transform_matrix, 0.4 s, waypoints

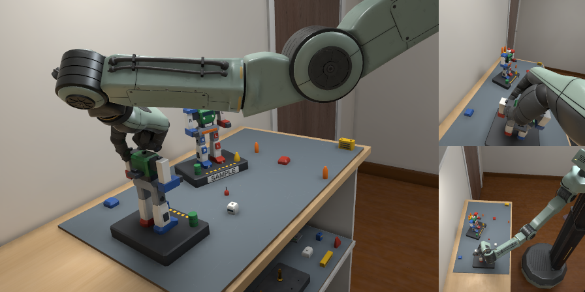R 731 304 208, 47 -8 -88, -9 -99 4, 6, tips 20 38 148, 21 72 150, 8 54 76, -14 52 67. Base. Camera 137 724 476, 61 -71 -36, -78 -62 -8
matrix: 0.879 -0.095 0.467 0.731 -0.064 -0.995 -0.081 0.304 0.472 0.041 -0.880 0.208; gripper: 0.006; thumb: 0.020 0.038 0.148; index: 0.021 0.072 0.150; middle: 0.008 0.054 0.076; ring: -0.014 0.052 0.067
base: 0.000 0.000 0.000

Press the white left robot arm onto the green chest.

matrix: 0.878 -0.094 0.469 0.732 -0.063 -0.995 -0.082 0.304 0.474 0.042 -0.880 0.217; gripper: 0.007; thumb: 0.020 0.037 0.148; index: 0.021 0.073 0.150
